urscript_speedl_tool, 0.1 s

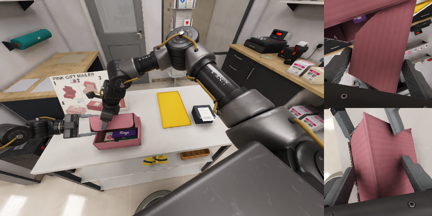R -290 444 340, -47 88 -8, -15 1 99, 75. L -349 465 332, 89 32 33, -12 -53 84, 80. Base. Head -26 46. Camera 613, 0 72 70, 100 0 0

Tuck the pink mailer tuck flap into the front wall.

speedl(in_tool([0.004, 0.003, 0.000, 0.00, 0.00, 0.00]), a=5) # right
rq_move(81) # right
speedl(in_tool([0.000, 0.000, 0.000, 0.00, 0.00, 0.00]), a=5) # left
rq_move(38) # left
set_base([0.000, 0.000, 0.00])
set_head([0.00, 0.00])
